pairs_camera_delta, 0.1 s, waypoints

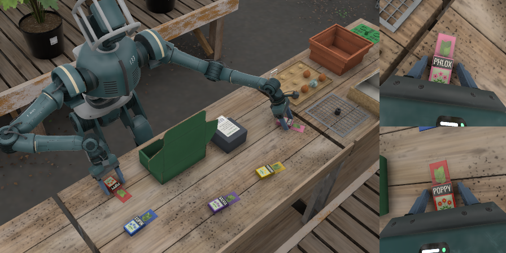R -302 240 1663, 37 85 36, -68 52 -52, 71. L 463 -20 1944, 46 76 46, -41 64 -65, 71. Base. Camera 1382, 2 -70 -72

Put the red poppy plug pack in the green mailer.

R: position x=+0 y=+0 z=-1 grip=-27 | L: position x=+1 y=-1 z=+0 rotation rx=-0.1 ry=+0.1 rz=-0.1 grip=-28 | base forward=+1 left=+0 turn_left=+0.0
